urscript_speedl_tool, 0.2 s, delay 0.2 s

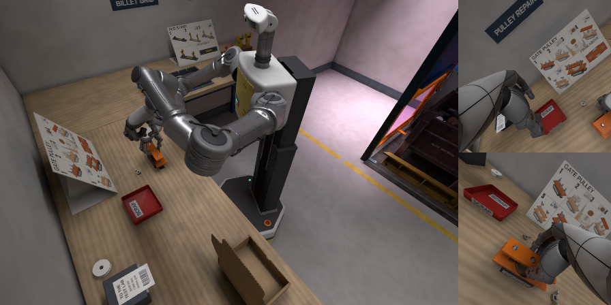R -339 857 831, 0 100 0, -79 0 -61, 32, tips 14 25 134, 25 73 135, 6 73 135, -11 43 68. L -297 620 665, 0 100 0, 86 0 51, 22, tips 15 -24 122, 17 -77 124, 7 -47 80, -11 -43 72. Base. Camera 938, 3 72 70, 100 -4 0

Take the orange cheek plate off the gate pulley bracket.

speedl(in_tool([0.000, 0.001, -0.066, 0.00, 0.00, 0.00]), a=5) # right
rq_move(214) # right
set_thumb([-0.008, -0.023, 0.013]) # right
set_index([0.000, 0.016, 0.003]) # right
set_middle([0.004, 0.012, 0.008]) # right
set_ring([0.000, 0.003, -0.010]) # right
speedl(in_tool([0.000, 0.000, 0.000, 0.00, 0.00, 0.00]), a=5) # left
rq_move(201) # left
set_thumb([0.000, 0.000, 0.000]) # left
set_index([0.000, 0.000, 0.000]) # left
set_middle([0.000, 0.000, 0.000]) # left
set_ring([0.000, 0.000, 0.000]) # left
set_base([0.000, 0.000, 0.00])
